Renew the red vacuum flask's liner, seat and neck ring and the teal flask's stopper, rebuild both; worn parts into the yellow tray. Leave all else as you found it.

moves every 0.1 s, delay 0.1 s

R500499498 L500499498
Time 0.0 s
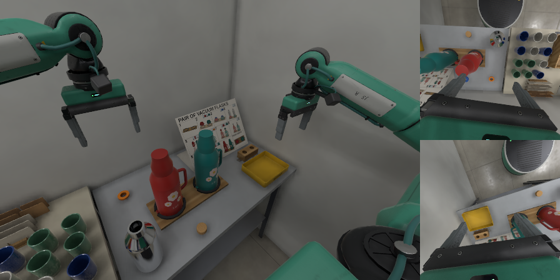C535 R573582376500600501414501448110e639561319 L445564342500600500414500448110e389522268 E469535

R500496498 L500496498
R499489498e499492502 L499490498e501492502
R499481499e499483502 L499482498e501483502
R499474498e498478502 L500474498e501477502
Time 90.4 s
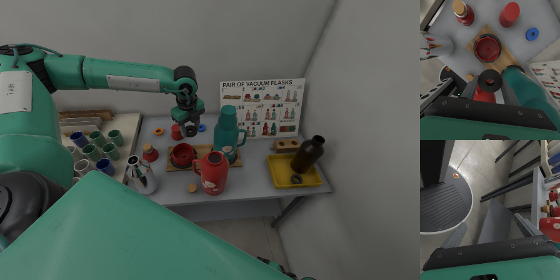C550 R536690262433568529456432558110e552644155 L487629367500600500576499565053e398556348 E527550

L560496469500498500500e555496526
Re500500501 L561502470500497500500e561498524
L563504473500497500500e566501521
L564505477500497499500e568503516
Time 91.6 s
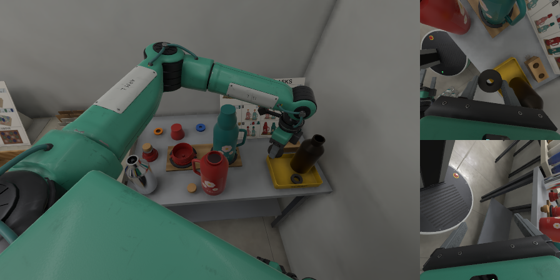C550 R535689262433568529456432558110e551644155 L568633345499600500567501574053e476560360 E527550

L542547501501497499500
L531556501
L518559501501498499500
L509555502501498499500
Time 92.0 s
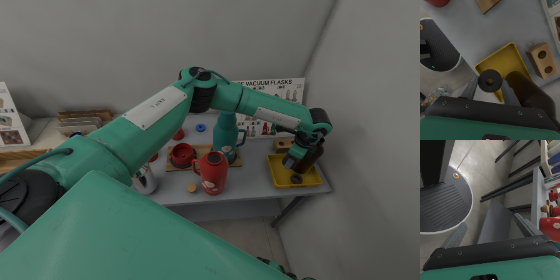C550 R535689262433568529456432558110e550644155 L585654345499600500564501577053e495571352 E527550

L503542502
L499529502
L498514501500500499500
hold
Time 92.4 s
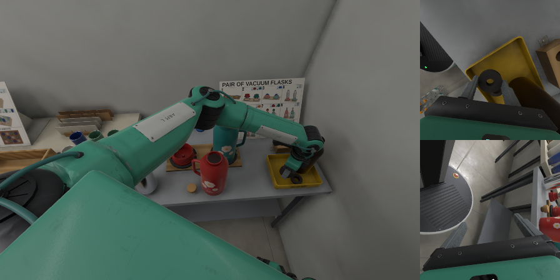C550 R535689262433568529456432558110e550643155 L587670345499600500563500578053e500582347 E527550

hold
hold
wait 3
L497499500
hold
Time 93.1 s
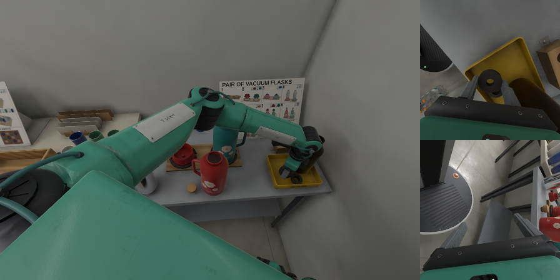C550 R535689262433568529456432558110e551644155 L587670346500600500563500578053e500583347 E527550

hold
hold
L499507499
L498516499
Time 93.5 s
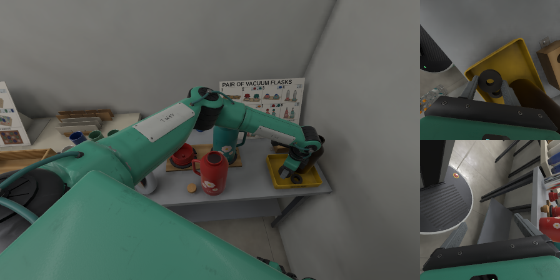C550 R535689262433568529456432558110e551644155 L587670346500600500563500578053e499583347 E527550

L497523499
L498524500
L499521500
L499515499
